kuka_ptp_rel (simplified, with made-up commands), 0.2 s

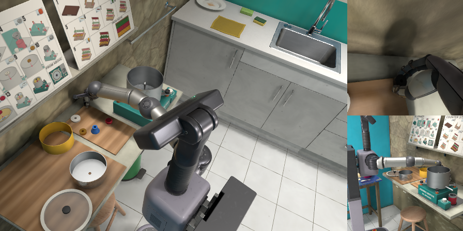R joints 93 21 59 37 -87 -46 63, 725 -213 23, 7 20 -98, 82 -56 -6, 20, tips 13 21 105, 20 53 106, 5 55 105, -8 34 52. Torso joints 753. Base. Camera -66 347 1020, 31 -60 -74, -79 -60 16

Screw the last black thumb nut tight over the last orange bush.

PTP_REL {A1 4.21, A2 5.79, A3 -0.91, A4 10.07, A5 -1.23, A6 0.89, A7 -0.35}
GRIP(5.2)
SET_thumb({thumb_x 0.0, thumb_y -2.5, thumb_z 1.2})
SET_ring({ring_x 0.0, ring_y 0.5, ring_z -1.0})
